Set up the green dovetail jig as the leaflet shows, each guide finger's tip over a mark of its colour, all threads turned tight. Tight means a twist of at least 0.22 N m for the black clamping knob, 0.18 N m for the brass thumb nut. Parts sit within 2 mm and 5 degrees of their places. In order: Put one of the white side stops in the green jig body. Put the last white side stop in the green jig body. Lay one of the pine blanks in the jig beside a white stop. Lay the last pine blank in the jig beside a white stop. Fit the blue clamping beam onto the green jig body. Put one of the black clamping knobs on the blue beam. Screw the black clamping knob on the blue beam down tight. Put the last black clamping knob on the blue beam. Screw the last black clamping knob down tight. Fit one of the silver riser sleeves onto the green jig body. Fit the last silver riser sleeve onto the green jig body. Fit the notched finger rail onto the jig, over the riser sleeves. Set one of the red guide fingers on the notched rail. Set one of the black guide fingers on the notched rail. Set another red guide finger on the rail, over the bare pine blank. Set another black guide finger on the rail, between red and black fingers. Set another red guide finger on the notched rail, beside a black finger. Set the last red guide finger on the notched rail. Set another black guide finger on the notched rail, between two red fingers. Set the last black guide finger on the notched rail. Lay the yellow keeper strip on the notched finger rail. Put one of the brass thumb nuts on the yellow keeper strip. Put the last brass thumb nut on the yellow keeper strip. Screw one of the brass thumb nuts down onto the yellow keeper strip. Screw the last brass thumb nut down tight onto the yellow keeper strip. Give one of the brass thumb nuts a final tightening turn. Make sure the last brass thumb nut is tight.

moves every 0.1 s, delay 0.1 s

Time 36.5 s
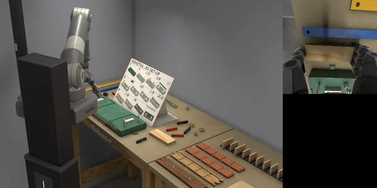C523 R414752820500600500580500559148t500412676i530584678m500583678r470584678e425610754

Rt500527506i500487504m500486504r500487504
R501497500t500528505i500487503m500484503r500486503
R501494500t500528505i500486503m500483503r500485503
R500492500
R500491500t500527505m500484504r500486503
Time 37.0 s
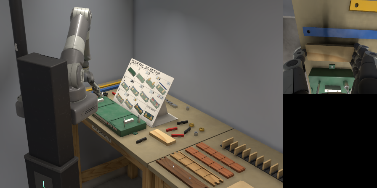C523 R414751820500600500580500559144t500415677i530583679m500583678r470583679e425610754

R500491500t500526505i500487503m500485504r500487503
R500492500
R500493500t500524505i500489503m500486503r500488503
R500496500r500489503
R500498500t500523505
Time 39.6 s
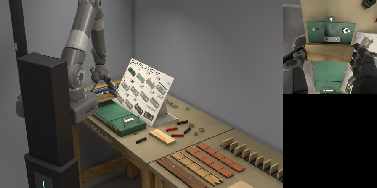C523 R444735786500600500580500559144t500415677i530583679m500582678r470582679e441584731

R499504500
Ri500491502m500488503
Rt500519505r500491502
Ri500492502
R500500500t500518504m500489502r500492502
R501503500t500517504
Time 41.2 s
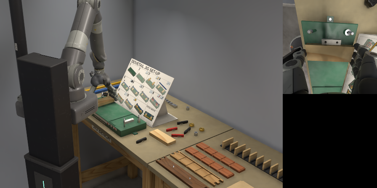C523 R443741787502600502580497559145t500414677i530583679m500583678r470583679e439587735

R500502500498500502500
R501503500
R501503500499500501500
hold
hold
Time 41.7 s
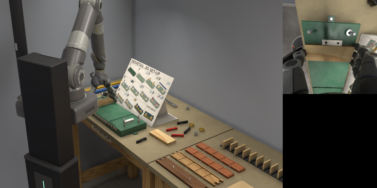C523 R443742787500600500581500559145t500414677i530583679m500583678r470583679e441589736

Rt500513504i500494502m500491503r500494502
Rt500504502i500498501m500497501r500498501
Rt500499500i500501500m500501500r500501500
Rt500498500i500502500m500502500r500502500
Rt500497500i500503500m500503500r500503500
Rt500497500i500503500m500504500r500503500
Rt500496500i500504500m500505500r500504500
hold
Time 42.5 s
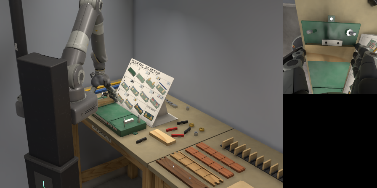C523 R443743787500600500581500559152t500410676i530587679m500587678r470587679e441589736

R500498500r500502500
R501491500i500501500
R502481498500502500500
R508474491500507500500
R517471483500512500500
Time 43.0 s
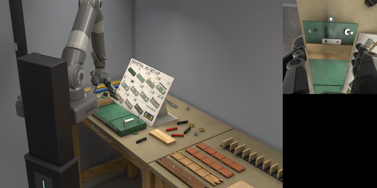C523 R443738787500600500581500558152t500407676i530591678m500591678r470590678e441586733

R527475475500519501500
R534482468500525501500
R536487466500527500500
R536488465500527500500
R536489465499527500500
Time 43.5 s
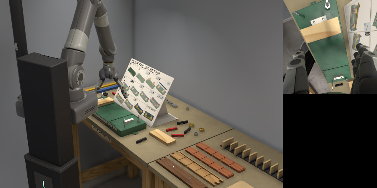C523 R459726772500600500597500523152t500407676i530591678m500591678r470590678e443576718

R537490465499527500500
R537493465499527500500
R537496464500527500500
R537498464500527499500e510497485
R537499464499527499500
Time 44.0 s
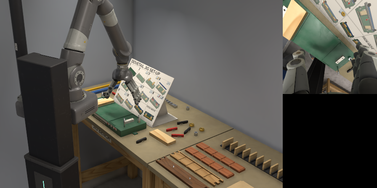C523 R479722753499600501595501470152t500407676i530591678m500591678r470590678e446571707

R538500464499527500500
R537502465500525500500
R537505465500521499500
R537508465499516499500
R536513466499510500500
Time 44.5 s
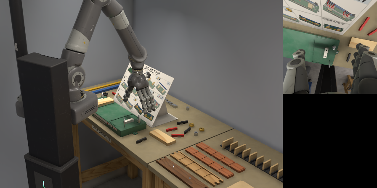C523 R500722733500600501570501428152t500407676i530591678m500591678r470590678e454571702

R535516466500504500500
R535518466
R534519467500500499500
R533520469
R530520471
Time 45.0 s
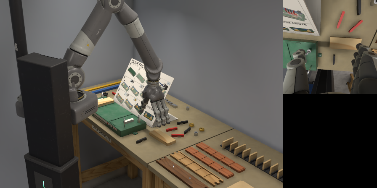C523 R520732714499600501563501422152t500407676i530591678m500591678r470590678e471578699

R524522476
R516523484
R508520493
R502516498
R500509499
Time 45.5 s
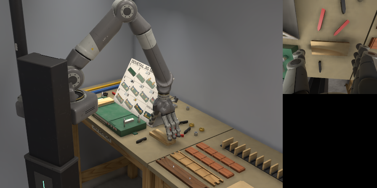C523 R532744703499600500563501422152t500407676i530591678m500591678r470590678e485588696

hold
R500500500
hold
R500501500
R500506500
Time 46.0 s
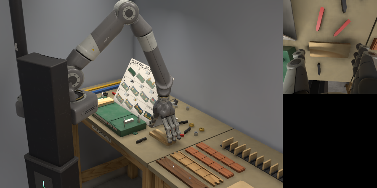C523 R532746703500600500563500422152t500407676i530591678m500591678r470590678e486589696

R499511500
R499512500
R500509500
R500507500
R500506501e504504498
